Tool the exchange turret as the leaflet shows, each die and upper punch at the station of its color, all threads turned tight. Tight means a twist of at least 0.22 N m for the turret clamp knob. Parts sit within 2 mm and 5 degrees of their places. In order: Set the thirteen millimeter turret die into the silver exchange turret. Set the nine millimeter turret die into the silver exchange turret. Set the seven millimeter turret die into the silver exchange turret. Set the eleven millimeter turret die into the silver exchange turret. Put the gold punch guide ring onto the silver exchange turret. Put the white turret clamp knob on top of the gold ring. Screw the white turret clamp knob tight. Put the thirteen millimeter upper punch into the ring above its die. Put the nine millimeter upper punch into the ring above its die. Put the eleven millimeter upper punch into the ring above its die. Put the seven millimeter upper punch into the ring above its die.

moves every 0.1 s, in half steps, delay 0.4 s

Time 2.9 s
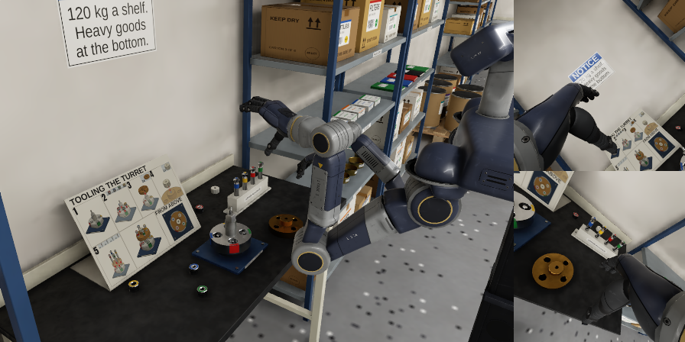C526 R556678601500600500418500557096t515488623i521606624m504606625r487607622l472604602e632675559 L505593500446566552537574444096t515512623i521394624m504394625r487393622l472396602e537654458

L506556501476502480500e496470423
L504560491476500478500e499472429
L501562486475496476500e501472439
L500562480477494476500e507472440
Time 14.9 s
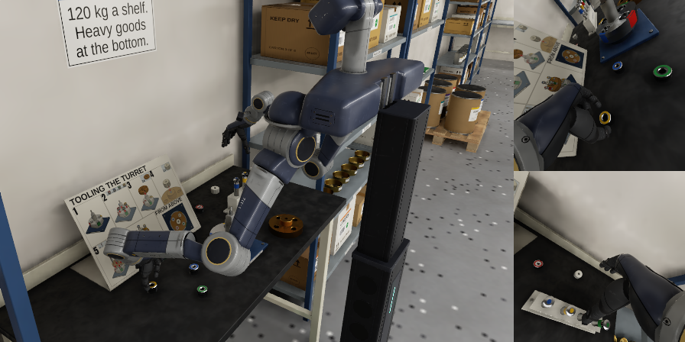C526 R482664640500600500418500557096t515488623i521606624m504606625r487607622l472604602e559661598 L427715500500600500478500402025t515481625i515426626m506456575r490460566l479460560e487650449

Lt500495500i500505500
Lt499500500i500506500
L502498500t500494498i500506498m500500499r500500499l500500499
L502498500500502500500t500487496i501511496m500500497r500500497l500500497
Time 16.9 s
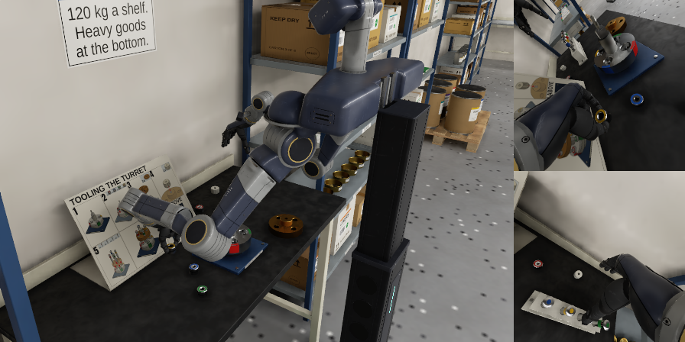C526 R482664640500600500418500557096t515488623i521606624m504606625r487607622l472604602e559661598 L438703532500600499444500417013t515473624i515434625m506456564r490459557l478459552e474646459

L595476552502530500500e489500539
L596482547502528500500e493502540
L588494539500526500500e497504539
L576508529500520500500e501506536
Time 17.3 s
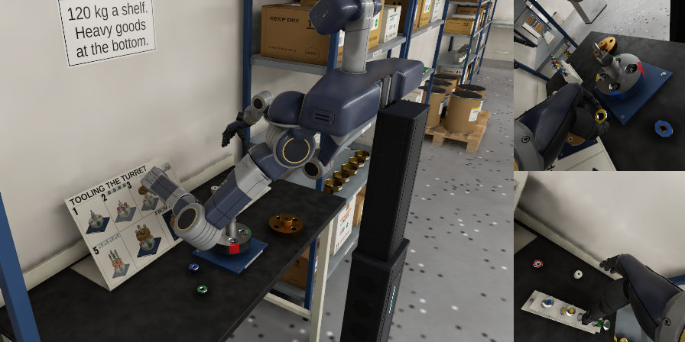C526 R482664640500600500418500557096t515488623i521606624m504606625r487607622l472604602e559661598 L456697551500600499423500436013t515473624i515434625m506455563r490458556l478458551e468644471

L548518516502512498500
L521522502502506498500
L506514497
hold
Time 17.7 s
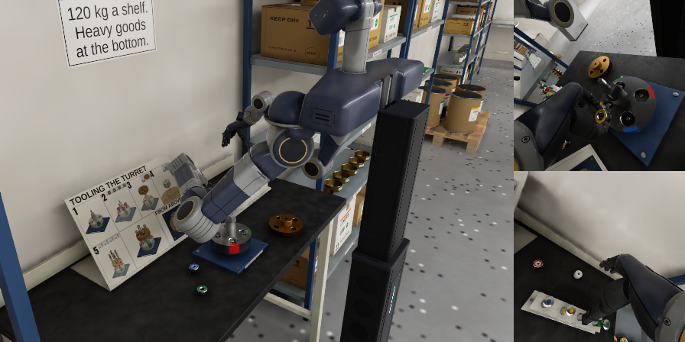C526 R483664640500600500418500557096t515488623i521606624m504606625r487607622l472604602e559661598 L474695560500600500412499452013t515473624i515434625m506455563r490458556l478458551e467645477

hold
hold
L504500499
L506502497
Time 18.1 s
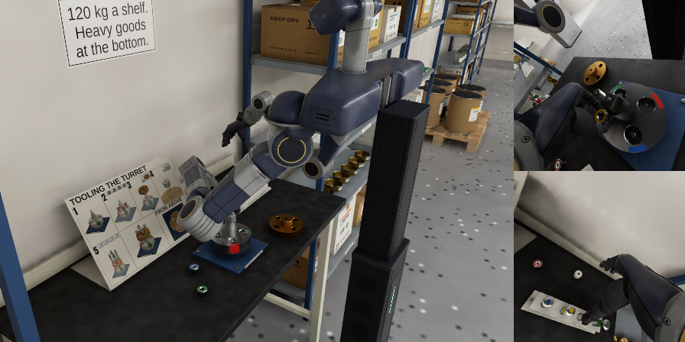C526 R483664640500600500418500557096t515488623i521606624m504606625r487607622l472604602e559661598 L480699562501600500409500458013t515473624i515434625m506455563r490458556l478458551e469647480

L506504497
L504506497
L502508498
L502508500
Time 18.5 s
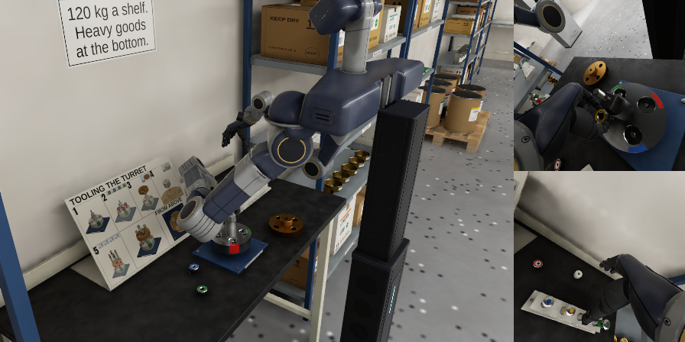C526 R483664641500600500418500557096t515488623i521606624m504606625r487607622l472604602e559661598 L480699562501600500409501458013t515473624i515434625m506455563r490458556l478458551e469647480

L502508500
L502506500
hold
Lt500484496i503515495r500499500
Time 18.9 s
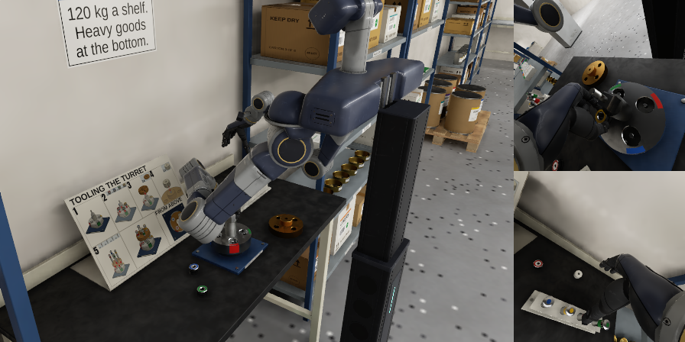C526 R483664640500600500418500557096t515488623i521606624m504606625r487607622l472604602e559661598 L481701562501600500409501458013t515473624i515435625m506455563r490458556l478458551e470648479

hold
hold
Lt500492498i501508498
Lt501500500i499500500r500501500
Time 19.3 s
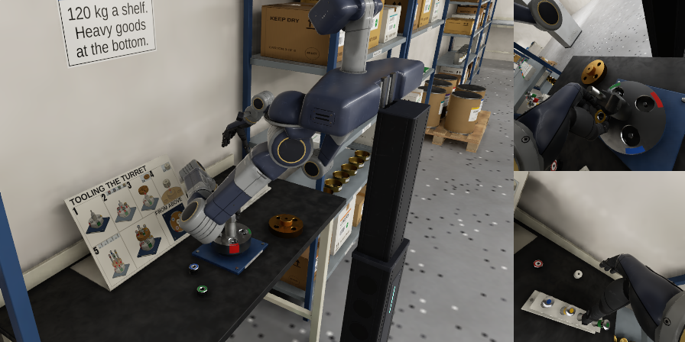C526 R483664640500600500418500557096t515488623i521606624m504606625r487607622l472604602e559661598 L480702562501600500409501458013t516473624i515435625m506455563r490458556l478458551e470648480

Lt500502500i499498500
L502498498500498502500t500503500i499497500
L500488498500496502500t500504500i500497500
L493474497500494500500t500507500i500492500m500501503r500501502l500501501
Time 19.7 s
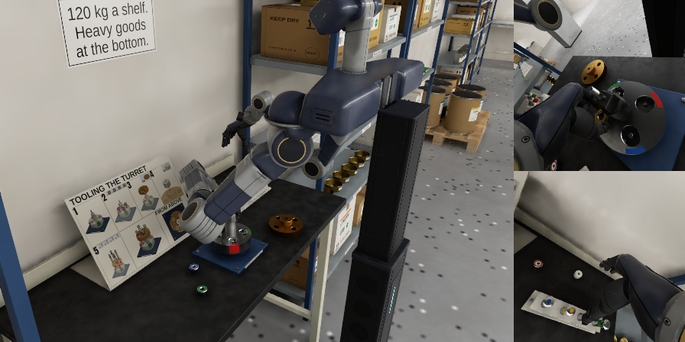C526 R483664640500600500418500557096t515488623i521606624m504606625r487607622l472604602e559661598 L481702562501600500409501458014t515474624i516434625m506455563r490457556l478458551e470648480

L470468491500488500500t500509500i500490500m500501507r500501506l500501503
L444474484500480500500m500502507l501503504
L426490473500472500500m500500506l501501505
L420506464500466500500i500498500m500500505r500500502e502496465
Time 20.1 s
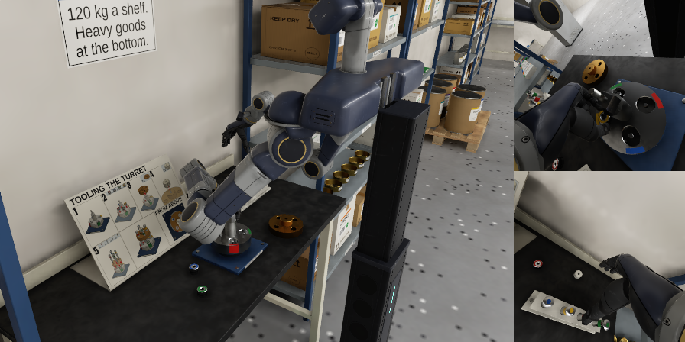C526 R483664641500600500418500557096t515488623i521606624m504606625r487607622l472604602e559661598 L480700562500600500410500456020t515478624i515431625m506455563r490459556l478458551e470648479

L424514453500464500500r500500502l500500503e510500457
L437516443500464500500r500500502e522508453
L457516431500466500500r500500502l500500502e539516444
L475518421500466500500m500500501r500500502e554520439
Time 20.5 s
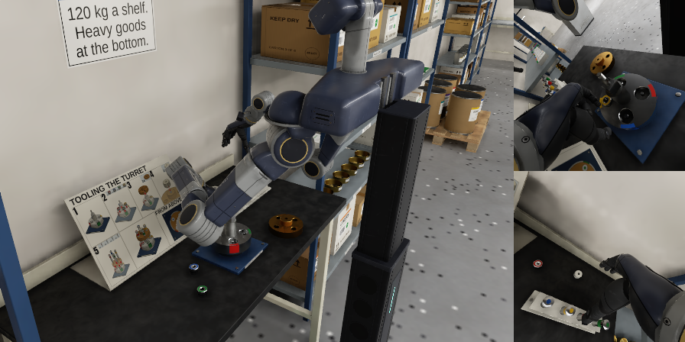C526 R483664641500600500418500557096t515488623i521606624m504606625r487607622l472604602e559661598 L465697557500600500421500438031t515486624i515421625m506457572r490460562l479461556e470646472

L492518414500464500500r500500502e572524436
L504520412498466502500l501500501
L508528419498470500500
L508534431498474500500
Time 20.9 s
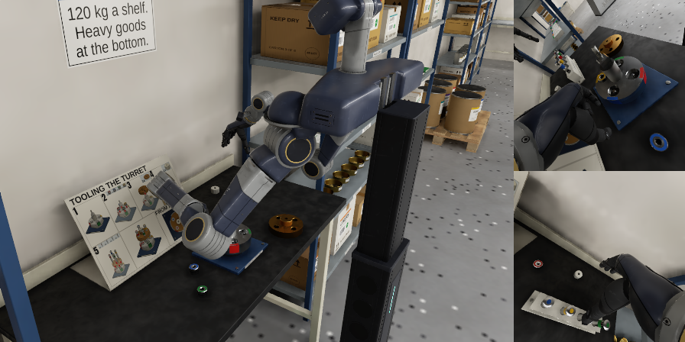C526 R482664640500600500418500557096t515488623i521606624m504606625r487607622l472604602e559661598 L455700544501600500438500422032t515486624i515421625m506457574r490460565l478461558e475648463

L505532458498482500500
L503526483500490500500
L503514493
L502504498
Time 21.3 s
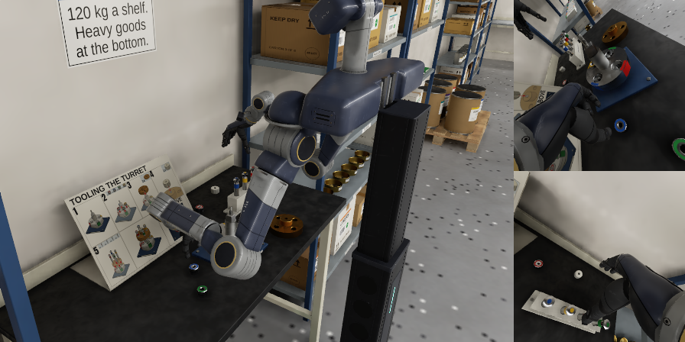C526 R483664640500600500418500557096t515488623i521606624m504606625r487607622l472604602e559661598 L455707525500600500461500408032t515486624i515421625m506457574r490460566l479461560e497655449

L502498500498500500500
hold
L504498499
L504502499t500496500i500504500
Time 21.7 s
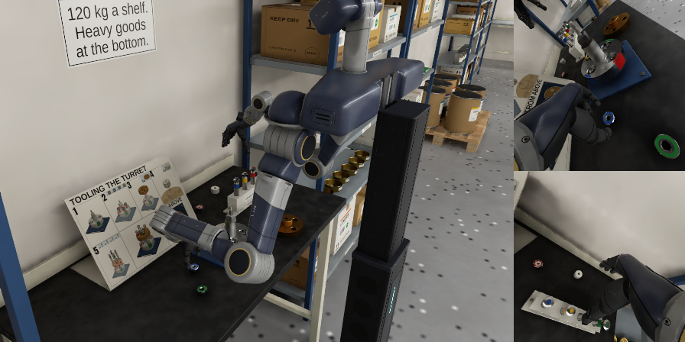C526 R482664640500600500418500557096t515488623i521606624m504606625r487607622l472604602e559660598 L455711522500600500465500406032t515486624i515421625m506457574r490460566l479461560e501657449

L504510501t500495500i500505500
L504520501t500495500i500505500
L504526501502500500500t499496500i500505500
L504526499t499496500i500505500
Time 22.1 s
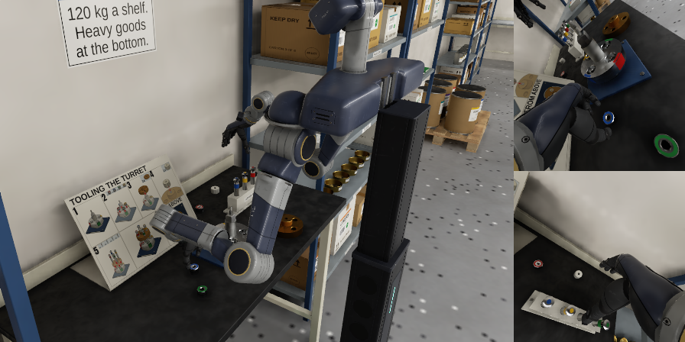C526 R483664640500600500418500557096t515488623i521606624m504606625r487607622l472604602e559660598 L455711522500600500465500406031t515485624i515421625m506457574r490460566l479461560e500656449

L504520499t500496500i500505500
L502514500t500496500i500505500
L502506500t500496500i500505500
L502500500500498500500t501500500i500505500
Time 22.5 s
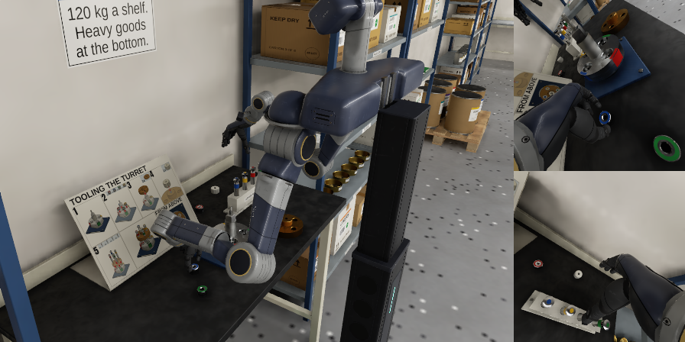C526 R482664640500600500418500557096t515488623i521606624m504606625r487607622l472604602e559660598 L455715522500600500465500406023t515480624i515427625m506457574r490460566l479461560e501657450

Lt500501500i500506500
Lt500496499i500503499
L502498498500498502500t500489498i501508498m500500498r500500498l500500499
Lt501483496i502512496m500500497r500500497l500500497
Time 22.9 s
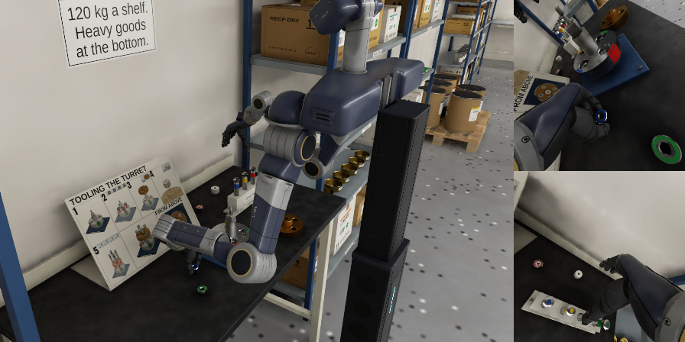C526 R482664640500600500418500557096t515488623i521606624m504606625r487607622l472604602e559660598 L456718522500600500466501406016t515476625i515433626m506457574r490460566l479461560e502658451

L502498500500498500500t502483496i503515495m500500497
Li503516495m500500497r500500497l501500497
L502490500500498500500t502484496m500500497r500500497
L504476501500496500500m500500497l501499498e498496490
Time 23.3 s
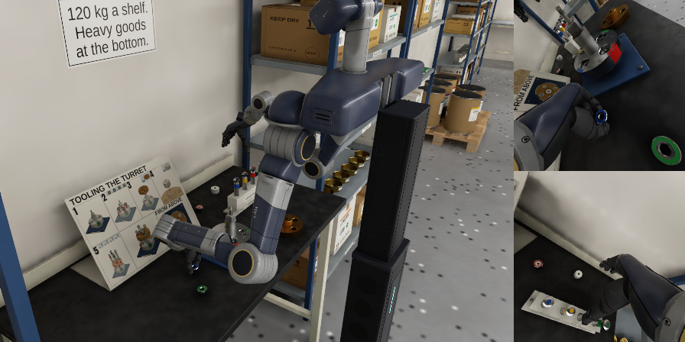C526 R482664640500600500418500557096t515488623i521606624m504606625r487607622l472604602e559660598 L456718522500600501467501406014t515475624i515435625m507457573r490460565l479461559e503658451

L507456507500488500500m500500497r500500497l500500498
L511438516500480500500
R504498499 L523428536500472500500m500500497r500499497l500500498
L535428559498466500500
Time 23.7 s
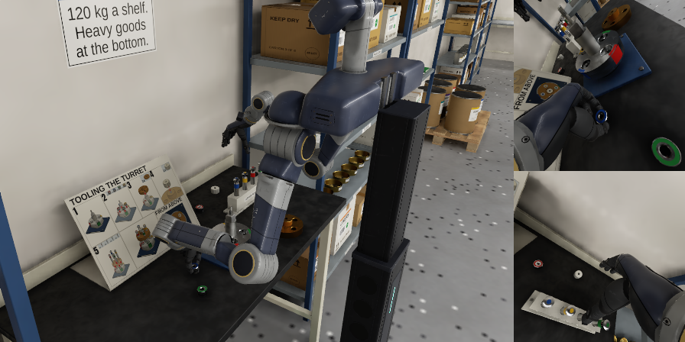C526 R482664640500600500418500557096t515488623i521606624m504606625r487607622l472604602e559660598 L456717523500600501468501405013t515475624i516436625m507456570r490460561l479461555e503658451

L546438575498464500500t503484496m500500497r500499498l500499498
L550454582500464500500
L549478578500466500500
L545496569500472500500i501515495m500499499r499499499l500499499e514514532
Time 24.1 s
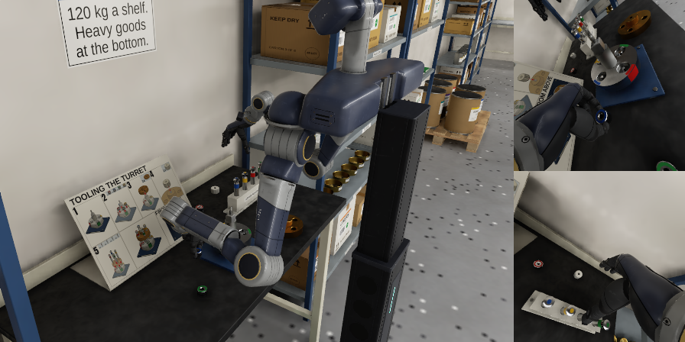C526 R483664640500600500418500557096t515488623i521606624m504606625r487607622l472604602e559661598 L460702530500600500488500401013t515475624i516436625m507456566r490459558l479460553e507660451

L532510543502482500500e494500503
L517518515502492500500e483490483
L506516499500496500500e487492484
hold
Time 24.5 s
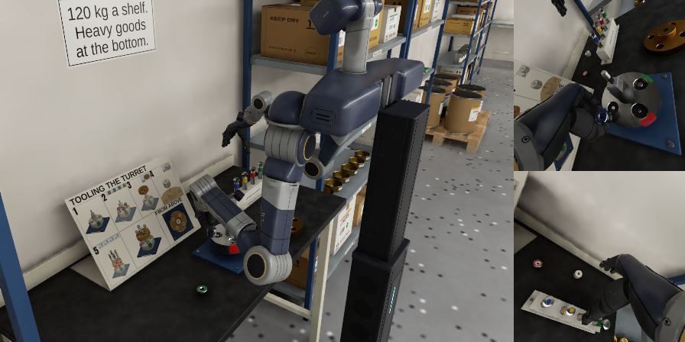C526 R483664641500600500418500557096t515488623i521606624m504606625r487607622l472604602e559661598 L469696545500600499511499401014t516475624i516436625m507456564r490459557l479460552e511664458

hold
hold
L504500499
L504502497
